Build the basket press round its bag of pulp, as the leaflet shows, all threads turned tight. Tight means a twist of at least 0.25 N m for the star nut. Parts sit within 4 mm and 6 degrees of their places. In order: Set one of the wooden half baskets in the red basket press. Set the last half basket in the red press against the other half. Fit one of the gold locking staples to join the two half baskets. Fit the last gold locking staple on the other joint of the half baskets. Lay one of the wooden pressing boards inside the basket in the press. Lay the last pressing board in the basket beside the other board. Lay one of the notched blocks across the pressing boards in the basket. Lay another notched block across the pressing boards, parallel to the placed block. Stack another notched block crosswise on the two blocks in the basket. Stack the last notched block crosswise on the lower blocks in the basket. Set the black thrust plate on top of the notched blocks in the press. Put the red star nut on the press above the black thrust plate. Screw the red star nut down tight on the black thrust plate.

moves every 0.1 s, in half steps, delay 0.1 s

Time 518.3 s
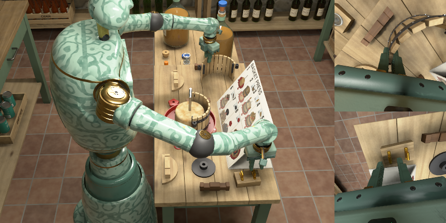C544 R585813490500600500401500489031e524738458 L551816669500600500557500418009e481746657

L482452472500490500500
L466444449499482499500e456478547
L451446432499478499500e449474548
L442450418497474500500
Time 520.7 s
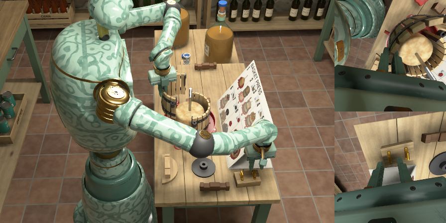C544 R585813490500600500401500489031e524737458 L492783564500600500595500531009e502721635

L547560462499468499500
L539540479500478500500
L522520491501488499500
hold
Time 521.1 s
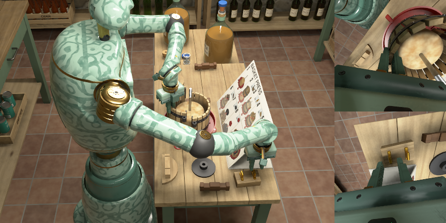C544 R585813490500600500401500489031e524738458 L500796554499600500585501553009e504732626

hold
hold
R500512508 L507510498
R500526514 L513520498
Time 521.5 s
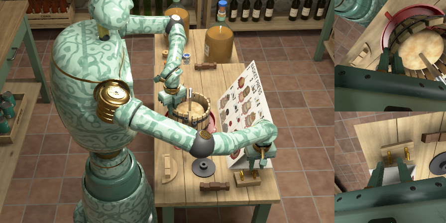C544 R585813490500600500401500489031e524738458 L501797554500600500584500554009e504732626

R502540516 L508520500
R502546513500502500500 L503516500
R500538506 L500512500
R499526501 L500510500
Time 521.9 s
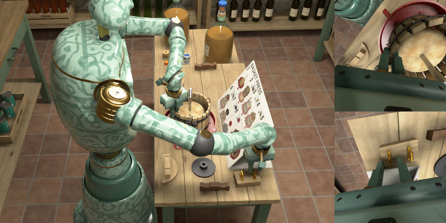C544 R586821493500600500401500489031e524742464 L503801554500600500584500554009e504735625

R499516501
R499508501
R500504500
hold
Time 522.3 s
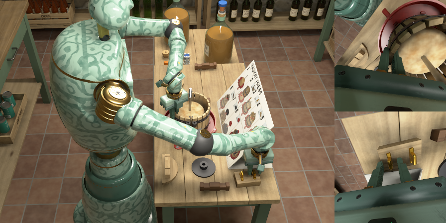C544 R586826493500600500401500489031e524745466 L503803554500600500584500554009e504737625

hold
R499498501500500500468
hold
hold
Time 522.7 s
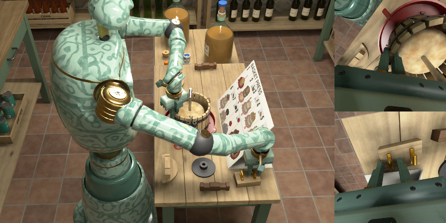C544 R586826493500600500401500489030e524745466 L503803554500600500584500554009e504737625

R499498499
hold
hold
hold
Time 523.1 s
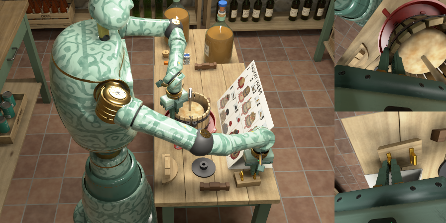C544 R586826493500600500401500489007e524745466 L503803554500600500584500554009e504737625

L497500500
L497502500500500500514
hold
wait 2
R500494500 L500496500
